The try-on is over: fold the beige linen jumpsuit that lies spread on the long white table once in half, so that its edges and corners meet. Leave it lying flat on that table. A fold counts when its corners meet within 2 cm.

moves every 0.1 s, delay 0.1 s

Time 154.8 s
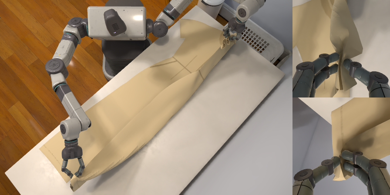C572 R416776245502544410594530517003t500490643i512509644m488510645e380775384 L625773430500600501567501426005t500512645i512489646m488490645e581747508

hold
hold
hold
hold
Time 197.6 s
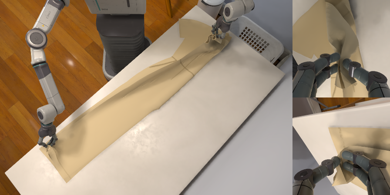C572 R360823285479575437570556544003t500490643i512509644m488510645e361748413 L609783442494599509537511408003t500511645i512490647m488491646e594706528

R494503504500499503500 L480523527503513504500t500481490i500515493m500513494
R495504504501499502500 L480523526504512503500t500480489i500516492m500515493
R495503504501500502500 L482523524504511503500
R495503504501500503500 L484523522503510502500t500482491i500514494m500514494
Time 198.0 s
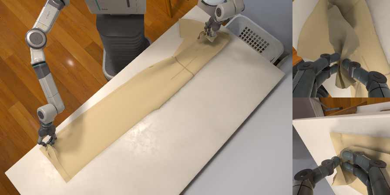C572 R358825287477575437567559545003t500490643i512510645m488510645e360748414 L600794454491598515518517403002t500510645i512491646m488491646e591706533

R496503504501499503500 L484522521503509502500t500480490i500516493m500515493
R497503503 L483522521503509502500t500485493i500512495m500511495
R497502502500499502500 L484521520503508502500t500488494i500510496m500509496e501502500
R498501502 L483521519502507502500t500491496i500507497m500506497e502503500
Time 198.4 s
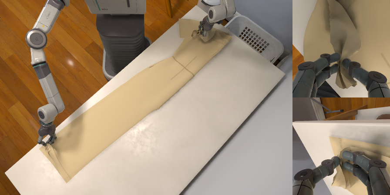C572 R356827288475575438565560547003t500490643i512510645m488510645e360749414 L594804463490597521503522402002t500510645i512491646m488491646e590705534

R499500502500500501500 L482521518501506501500e501501500
R499499501500500501500 L482520518501504500500t500490496i500508497m500508497e500500499
R499501502 L482519517500503500500t500491496i500507497m500507498e500500498
L482518515500503500500e502500498
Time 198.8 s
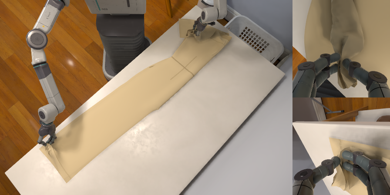C572 R356827288474574439564561547003t500490643i512510645m488510645e360749414 L587814471491597524495524403003t500511645i512490646m488491646e589705535

L484516514500503500500
L485514513500503499500
L487512511499502499500
L487511511
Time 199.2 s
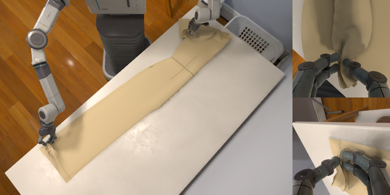C572 R356828288474574439563561547003t500490643i512509645m488510645e360749414 L580821476492597525491524403003t500511645i512491646m488490646e590705534

L489509510499501499500
L490507508
L493504505
hold
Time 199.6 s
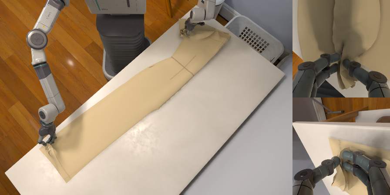C572 R356828288474574439563561547003t500490643i512509645m488510645e360749414 L576826480494597524489523403003t500511645i512491646m488490647e590704534

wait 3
R499499501
hold
hold
R499499501
hold
hold
L499499502
L500499503t500493497i500504498m500505497
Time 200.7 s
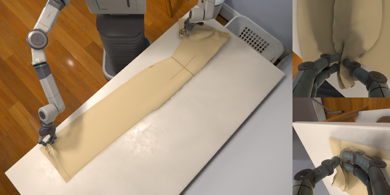C572 R356828288474574439563561547003t500490643i512510645m488510645e361750414 L575826480494597523489523403003t500511645i512491646m488490647e590704534

L500500504t500502499i500496500m500498499
L499500504t500503500
L499499504t500508500i500491501m500492500
L500499504t500505501i500495501m500495500
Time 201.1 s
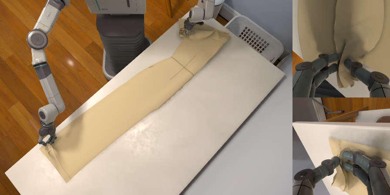C572 R356828288474574439563561547003t500490643i512509645m488510645e361750414 L575827482494597524489523403010t500514645i512487646m488487646e590704534

L500499504t500509500i500492500m500492500e498502503
L500499504t500503500i500497500m500497500e498502504
L500499505t500506500i500493500m500493500e498500503
L500499506t500502500i500497500m500497500
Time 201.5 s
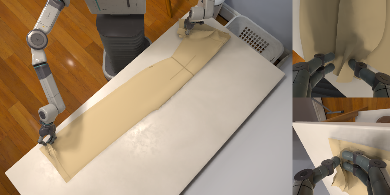C572 R356828288474574439563561547003t500490643i512509645m488510645e360750414 L575827483494597524489523403024t500522645i512480646m488480647e588704535

L502499510t500505500i500494500m500495500
L504499516t500502500i500498500m500498500e493486500
L507499524t500504500i500496500m500496500e490475494
L510499530e489468488
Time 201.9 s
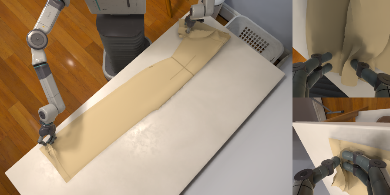C572 R356828288474574439563561547003t500490643i512509645m488510645e360750414 L577827488494597524489523403033t500526646i512475647m488475647e586701536

L513498536t500503500i500497500m500497500e487466486
L515498539t500502500i500498500m500498500e487469485
L516499541t500502500i500498500m500498500e490473482
L515499539t500502500i500498500m500498500e495477477
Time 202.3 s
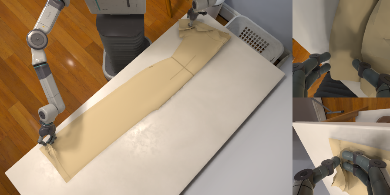C572 R356828288474574439563561547003t500490643i512509645m488510645e360750414 L583827503494597524489523403040t500529646i512472647m488472647e580687531

L515498537i500498500m500498500e498481477
L513498532t500502500i500498500m500498500e500487483
L510498526i500498500m500498500e500492489
L507497519t500502500i500498500m500498500e500495492
